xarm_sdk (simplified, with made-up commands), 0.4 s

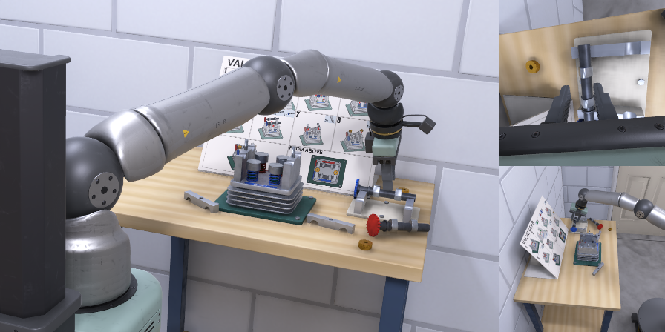R 752 -368 67, 30 -14 -95, -95 -1 -30, 32. Camera -808 -461 545, 92 24 -29, 28 -96 8
arm.set_servo_cartesian([752.1, -368.3, 67.1, -162.6, -7.7, -91.9])
arm.set_gripper_position(244)

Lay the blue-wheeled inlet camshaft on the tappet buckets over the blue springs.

arm.set_servo_cartesian([753.0, -367.7, 49.6, -162.6, -7.7, -92.4])
